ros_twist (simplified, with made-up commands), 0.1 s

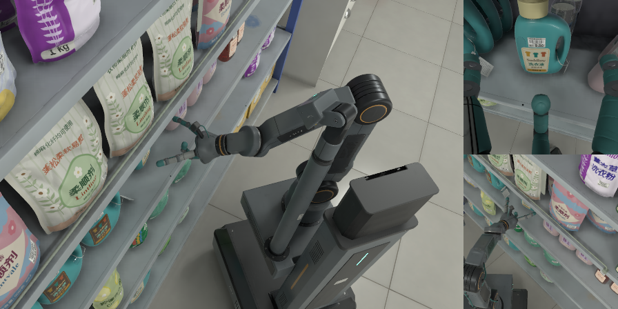R 221 436 78, 45 74 -50, 62 -66 -43, 127, tips 0 -98 139, 83 48 140, 18 -10 95. Camera -496 648 1122, 51 -29 -81, -34 -93 12

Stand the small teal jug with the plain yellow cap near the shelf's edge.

twist: {linear: {x: 0.000, y: 0.000, z: 0.000}, angular: {x: 0.00, y: 0.00, z: 0.00}}
gripper: {position: 0.126}
thumb: {thumb_x: 0.000, thumb_y: 0.000, thumb_z: 0.000}
index: {index_x: 0.000, index_y: 0.000, index_z: 0.000}
middle: {middle_x: 0.000, middle_y: 0.000, middle_z: 0.000}
